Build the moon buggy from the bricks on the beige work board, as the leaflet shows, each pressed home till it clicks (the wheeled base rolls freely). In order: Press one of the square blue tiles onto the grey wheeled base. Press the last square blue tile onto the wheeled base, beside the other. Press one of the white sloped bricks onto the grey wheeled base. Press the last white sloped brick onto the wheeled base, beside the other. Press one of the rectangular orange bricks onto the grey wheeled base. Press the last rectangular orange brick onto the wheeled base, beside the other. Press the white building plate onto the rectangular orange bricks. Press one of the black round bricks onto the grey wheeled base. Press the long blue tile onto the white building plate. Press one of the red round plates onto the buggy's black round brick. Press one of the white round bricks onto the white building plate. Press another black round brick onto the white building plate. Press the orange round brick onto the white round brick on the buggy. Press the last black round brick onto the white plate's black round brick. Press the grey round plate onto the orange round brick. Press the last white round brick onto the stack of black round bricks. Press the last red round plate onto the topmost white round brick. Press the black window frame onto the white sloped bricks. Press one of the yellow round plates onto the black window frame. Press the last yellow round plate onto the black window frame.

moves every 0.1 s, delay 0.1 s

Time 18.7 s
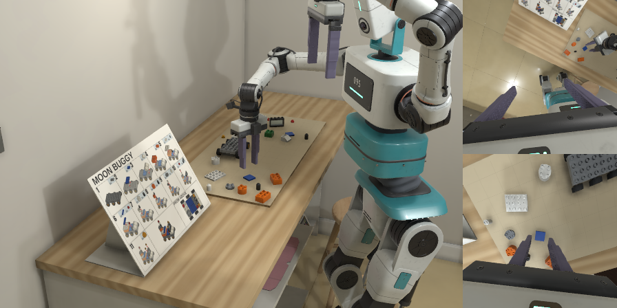C525 R511717696501600501576499565044e541640764 L553601602500600500481500598128e608563560

R502521499
R501519500
R501516500
R500511500
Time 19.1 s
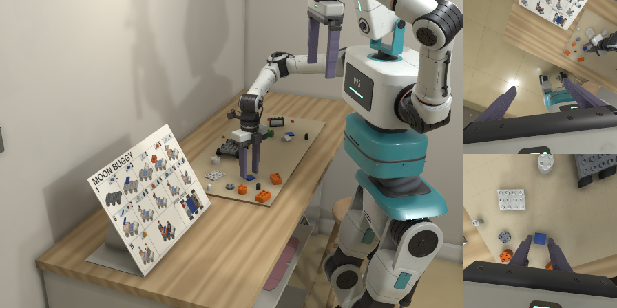C525 R511726696501600501576499564044e541644763 L553601602500600500481500598128e608563560

R500506500
hold
R500502500
R500502500500500500500
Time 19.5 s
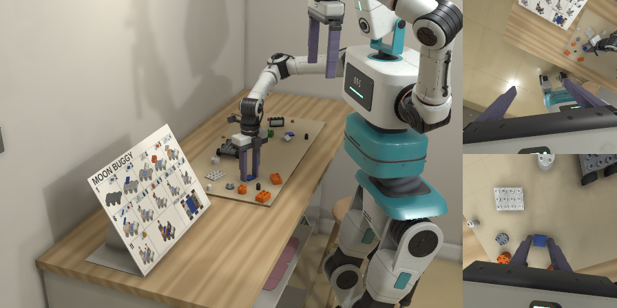C525 R511728696500600500576500564044e541644763 L553601602500600500481500598128e608563560

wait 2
R500500500
R500498500500500500496
hold
R500498500
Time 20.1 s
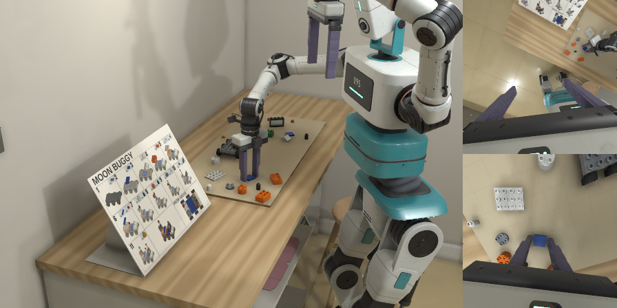C525 R511728696500600500576500565044e541644763 L553601602500600500481500598128e608563560

hold
R500500500500500500496
hold
R500500500500500500496
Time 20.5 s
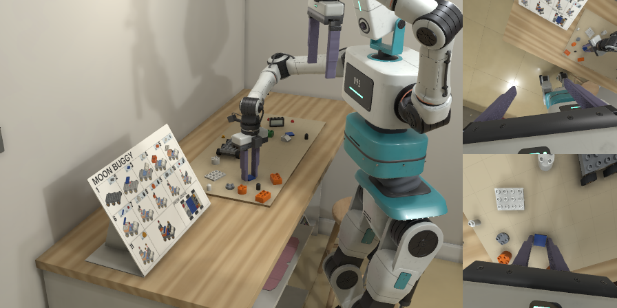C525 R511727696500600500576500564036e541644763 L553601602500600500481500598128e608563560

hold
R500500500500500500496
hold
R500500500500500500496
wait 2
R498492507500499500500
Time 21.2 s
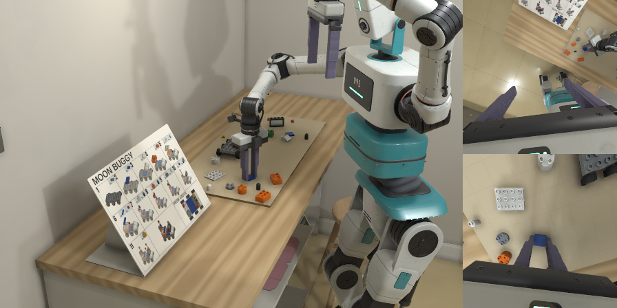C525 R511727696500600500576500564031e541644763 L553601602500600500481500598128e608563560

R495483517500496500500
R490472532500492500500
R486467545500489500500
R484476555500487499500
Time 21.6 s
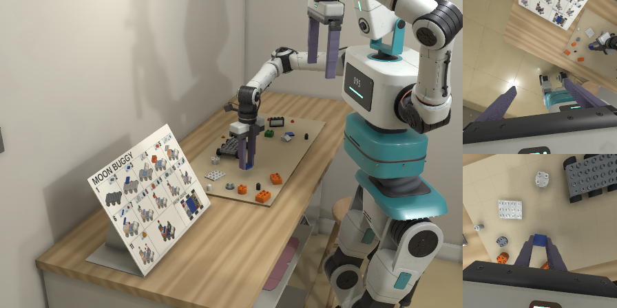C525 R507716709500600500569501573031e548638772 L553601602500600500481500598128e608563560

R481490562501485499500
R480499565501484500500
R481502563501484500500
R483503558501486501500e515493511
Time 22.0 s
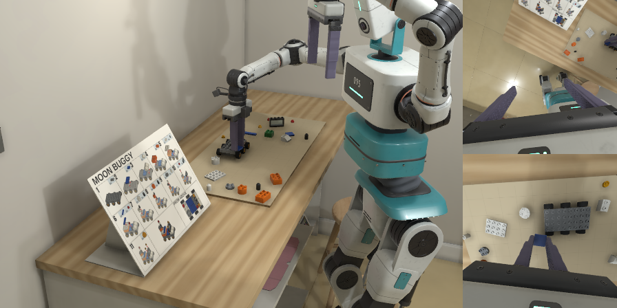C525 R500714734501600500553500585031e556635780 L553601602500600500481500598128e608563560

R485503550500488501500
R488502536501491501500
R493501521501494500500
R497500509
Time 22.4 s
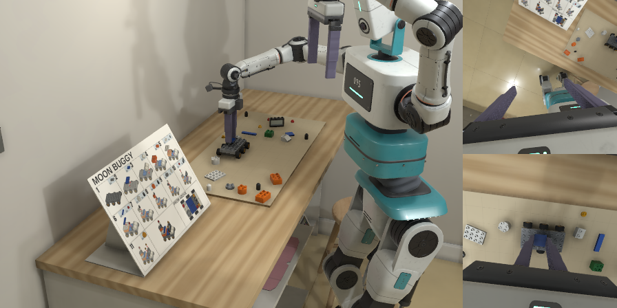C525 R494715754500600500537500593031e561634783 L553601602500600500481500598128e608563560

R499500502
hold
hold
R500504500
R500508501
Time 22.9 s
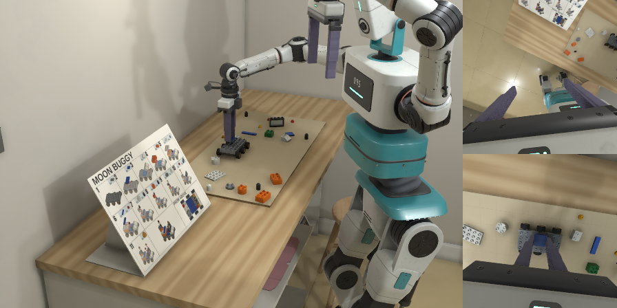C525 R494715754500600500537500593031e561634783 L553601602500600500481500598128e608563560

R500508501
R500505500
R500504500
R500504500
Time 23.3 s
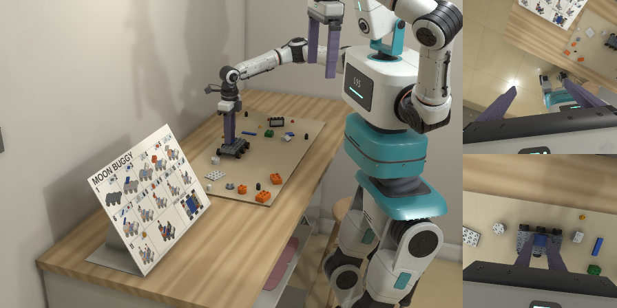C525 R494718754500600500537500593031e561634783 L553601602500600500481500598128e608563560

R500505500
R500507500
hold
hold
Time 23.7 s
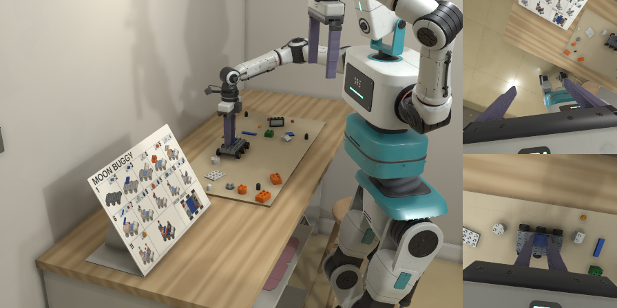C525 R493719754500600500537500593031e561635783 L553601601500600500481500598128e608563560

hold
R500503501500500500490
R500500501500500500510
R500500501500500500509
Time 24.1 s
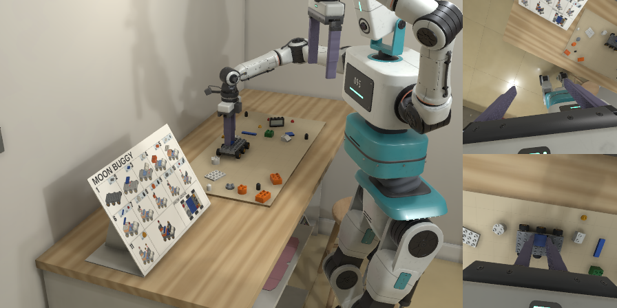C525 R493719754500600500537500593031e561635783 L553601602500600500481500598128e608563560

hold
hold
R500499500
R500495500
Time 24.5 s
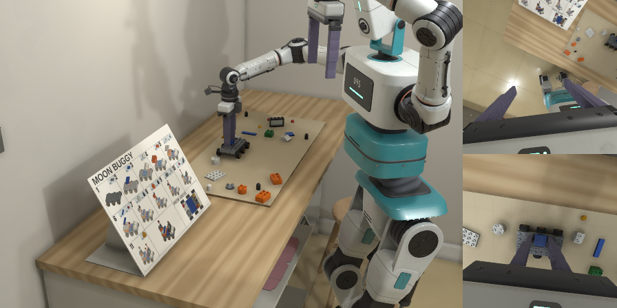C525 R493719754500600500537500593041e561635783 L553601602500600500481500598128e608563560

R500491500
R500493500
hold
hold
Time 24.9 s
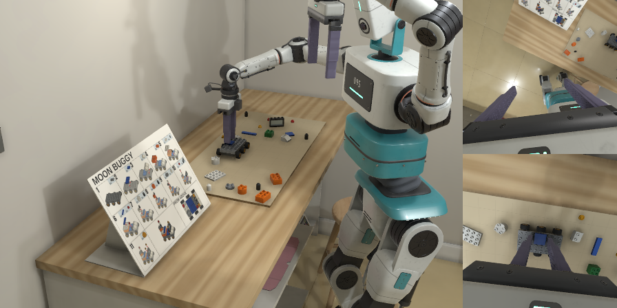C525 R493716754500600500537500593040e561634783 L553601602500600500481500598128e608563561

R500501500500500500473
hold
hold
hold
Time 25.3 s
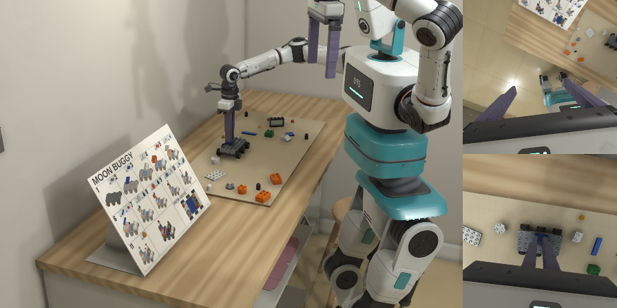C525 R493717754500600500537500593013e561634783 L553601602500600500481500598128e608563561

hold
R500504500
R500508500
R500510500
R500510500
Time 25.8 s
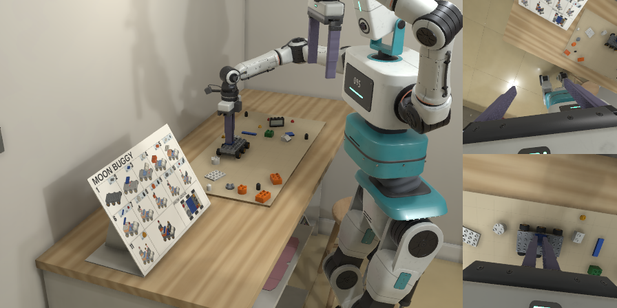C525 R493718754500600500537500593013e561635783 L553601602500600500481500598128e608563560

R500511501
R501510502
hold
hold
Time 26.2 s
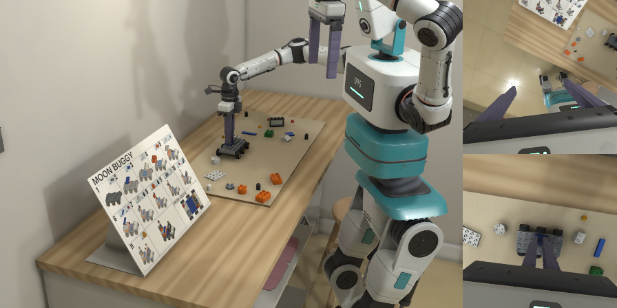C525 R493719754499600500537501593013e561635783 L553601601500600500481500598128e608563560

hold
R501505503
R502499503
R504493505500502500500
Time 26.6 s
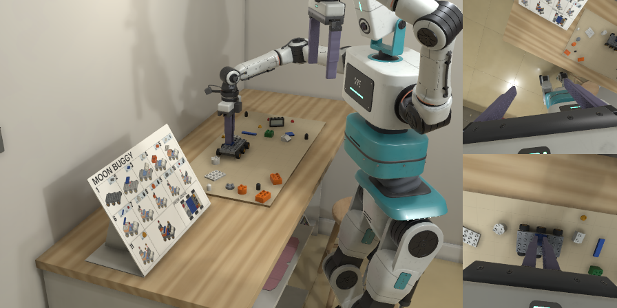C525 R493718754500600500537500593013e561635783 L553601601500600500480500598128e608563560

R508488509500504500500
R516490517500508500500
R524496526500512500531
R532500534500517500500
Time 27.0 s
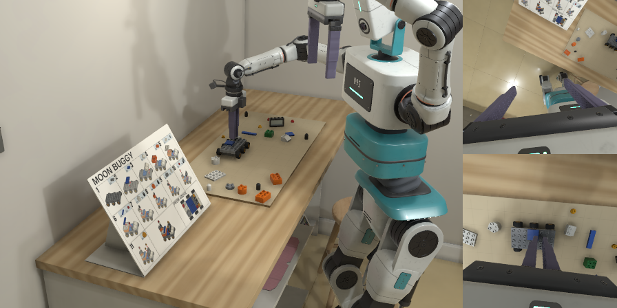C525 R500715762500600500548500588013e570633788 L553601602500600500481500598128e608563561

R540500539500520500500
R546499540500522499500
R549499539500522499500
R551500535500522500500e553490507
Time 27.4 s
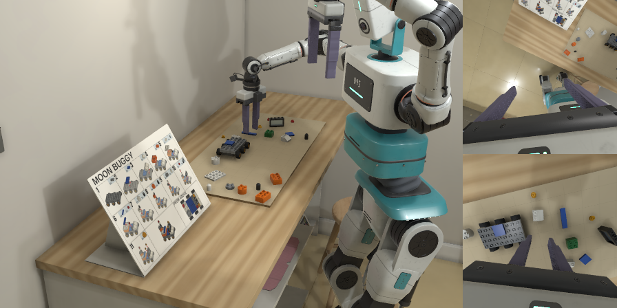C525 R520715780500600500573500568044e591628794 L553601602500600500481500598128e608563560

R554500531500522500500
R555500527499522499500
R554500524499521499500
R546503519500518499500
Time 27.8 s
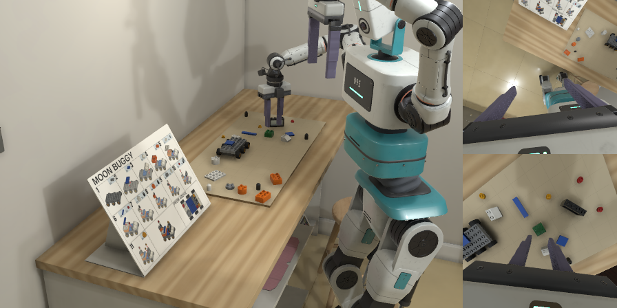C525 R544714792500600500592500540044e615622793 L553601602500600500481500598128e608563560

R538507514500514499500e532493492
R525512509500509500500e518500495
R515514505500506500500
R507509503
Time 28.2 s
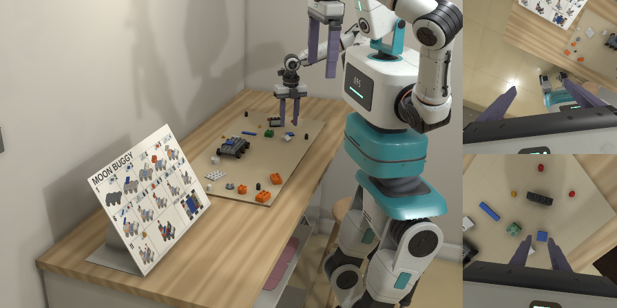C525 R555718796500600500597501525044e624621791 L553601602500600500481500598128e608563560

R502503501
hold
hold
R500505500
R500510499
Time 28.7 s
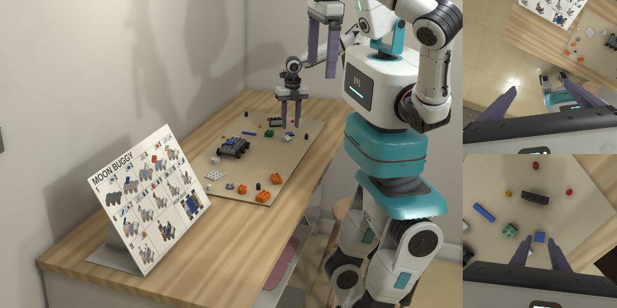C525 R557721797500600500597500524044e624621791 L553601602500600500481500598128e608563560

R500513499
R500514499500501500500
R500511499
R500506500
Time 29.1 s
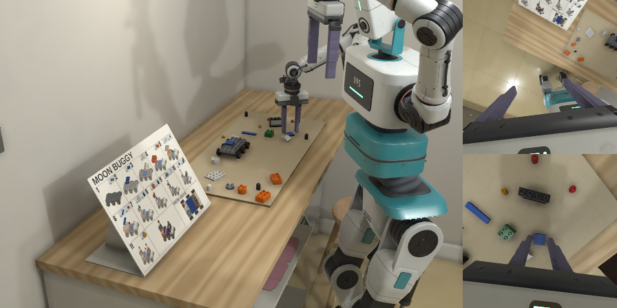C525 R557726796500600500597500523044e622621791 L553601602500600500481500598128e608563560

R500504500
R500503500
hold
hold
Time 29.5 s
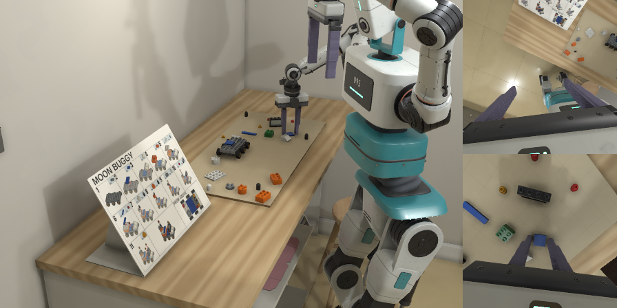C525 R557728796500600500597500523044e621621792 L553601602500600500481500598128e608563560

R500500500500500500496
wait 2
R500500500500500500496
R500500500500500500496
R500500500500500500496
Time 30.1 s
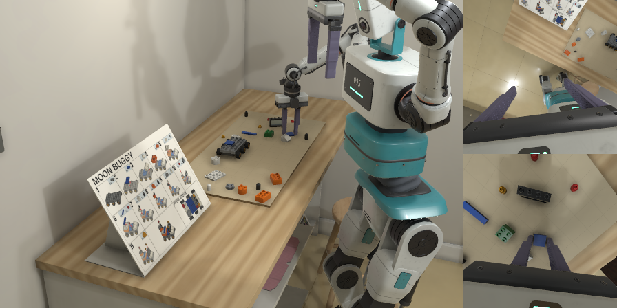C525 R557728796500600500597500523038e621621792 L553601602500600500481500598128e608563560

R500500500500500500496
R500500500500500500496
R500500500500500500496
hold
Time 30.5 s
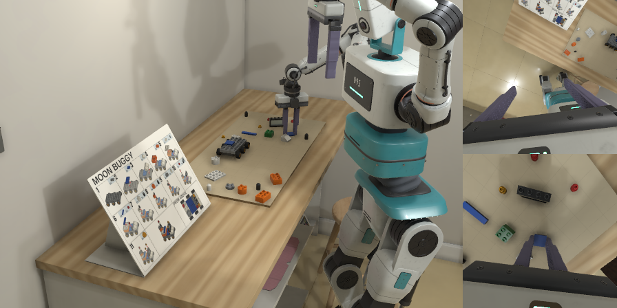C525 R557728796500600500597500523031e621621792 L553601602500600500481500598128e608563560

R500500500500500500496
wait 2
R500494500
R499488500
R495482496500497500500e503500499
R488477490500494500500e499502500
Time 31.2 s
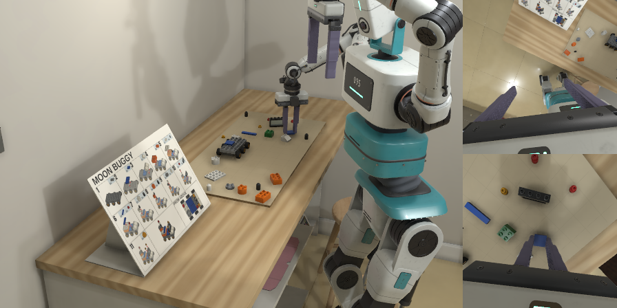C525 R557725796500600500597500523031e622621791 L553601602500600500481500598128e608563560

R478479482500489499500e489502503
R468484473500483499500e475504506
R458489466500479500500e462509508 Le500499500
R452492461500476500500e454512508
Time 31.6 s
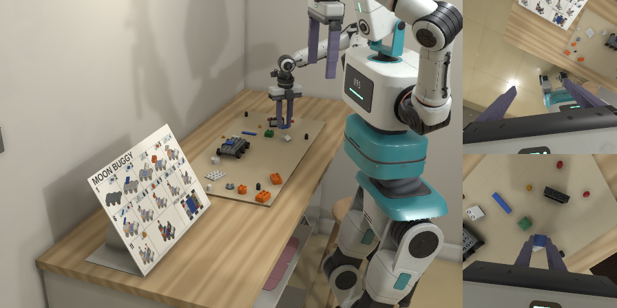C525 R547716788500600500592500539031e617622792 L553601602500600500480500598128e608564561

R449496459500475500500e447512504
R449499459500475501500
R450500459500475501500
R450499460500475501500
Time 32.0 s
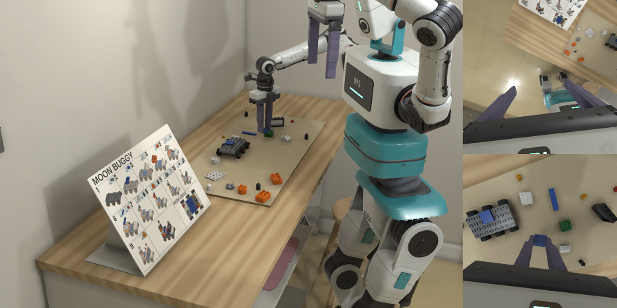C525 R525714771501600500571499571031e594627794 L553601602500600500480500598128e608563560

R455500464500478500500
R463501470500482501500
R474505479500487501500
R485508488500492501500
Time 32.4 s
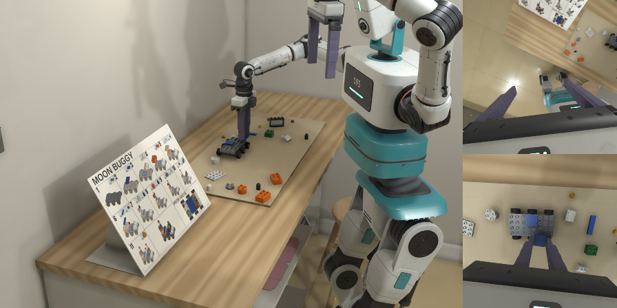C525 R506714755501600501543499590031e571632788 L553601602500600500481500598128e608563560

R493507495
hold
hold
hold
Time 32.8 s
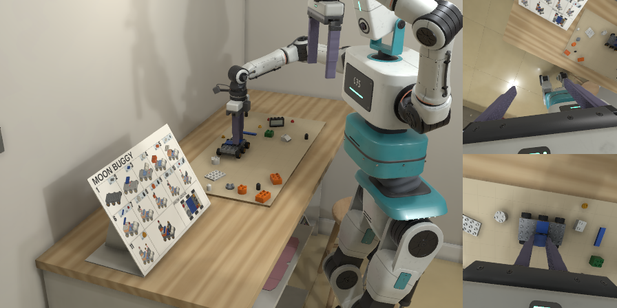C525 R502716751500600501537500593031e566634786 L553601602500600500481500598128e608563560

hold
R500501501
R500503502
R500504501
R499503500
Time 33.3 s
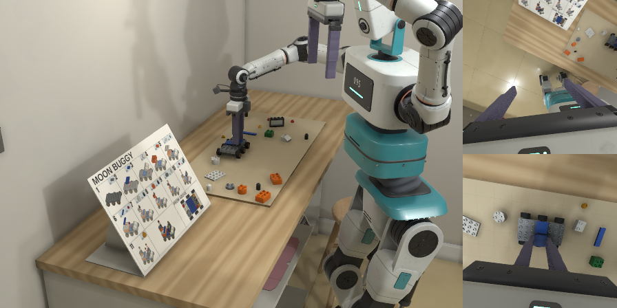C525 R502717752500600501537500593031e566634786 L553601602500600500481500598128e608563560

R499503500
R499503500
R499503500
R499503500
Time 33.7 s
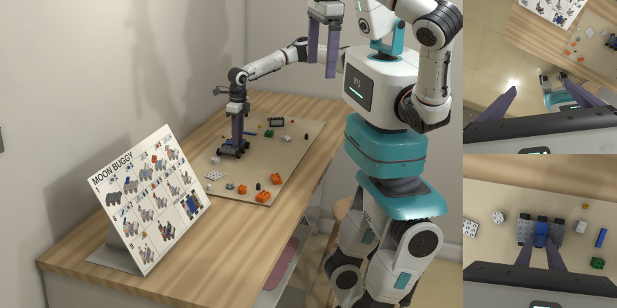C525 R501719752500600501537500593031e566634786 L553601602500600500481500598128e608563560

R500504500
R500506501
hold
hold
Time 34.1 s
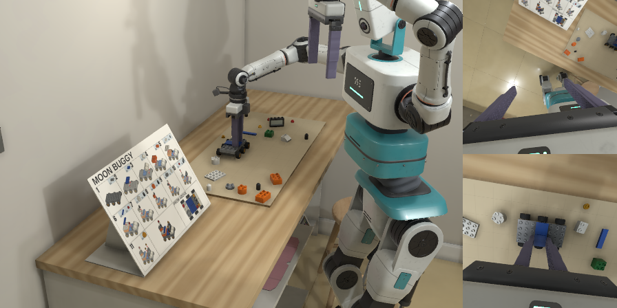C525 R501719752499600500537500593031e566635786 L553601601500600500481500598128e608563560

R500506501
hold
hold
R501506502
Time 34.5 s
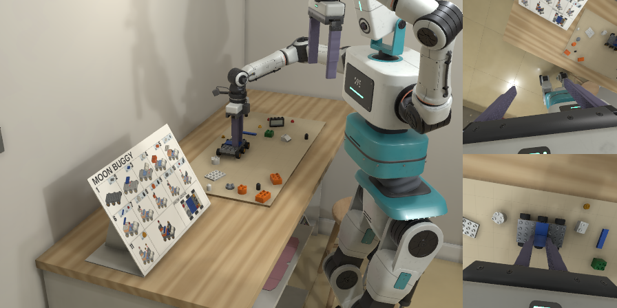C525 R501719751500600500537500593031e566635786 L553601601500600500481500598128e608563560

R501506502500500500490
R501503502
R500500501500500499510
R500500501500500499509
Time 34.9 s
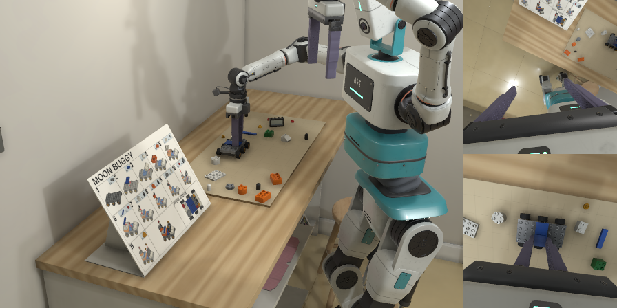C525 R501719752500600500537500593031e566635786 L553601602500600500481500598128e608563560

R500500500
hold
R500499500
R500495500
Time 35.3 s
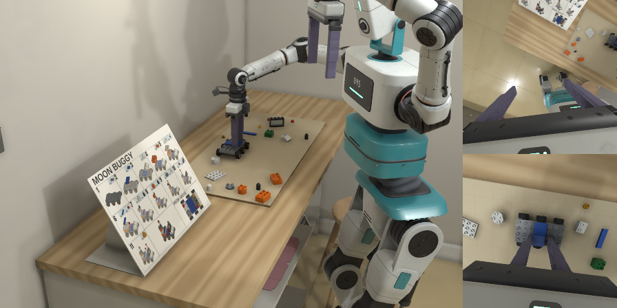C525 R501719752500600500537500593040e566635786 L553601602500600500481500598128e608563560

R500491500
R500493500
hold
hold
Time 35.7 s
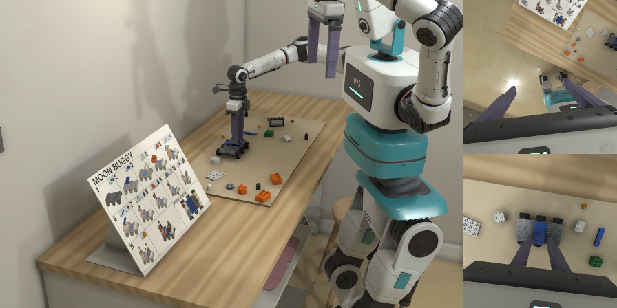C525 R501716752500600500537500593040e566634786 L553601602500600500481500598128e608563560

R500501500500500500473
hold
R500500500
hold
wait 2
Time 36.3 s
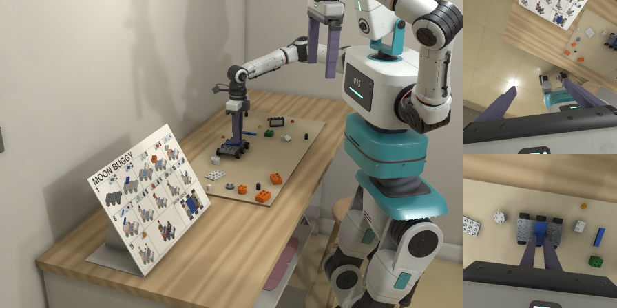C525 R501716752500600500537500593013e566634786 L553601602500600500481500598128e608563560

R500501500
R500504500
R500508500
R500511500
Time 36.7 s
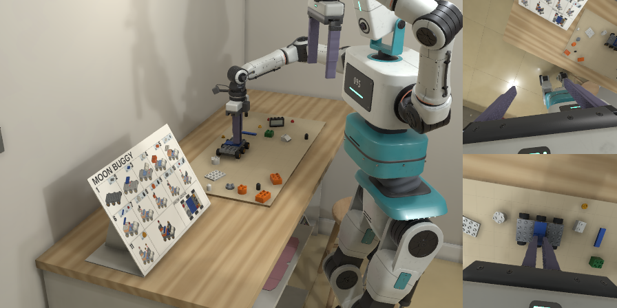C525 R501718752500600500537500593013e566634786 L553601602500600500481500598128e608563560

R500511500
R500510501
hold
hold
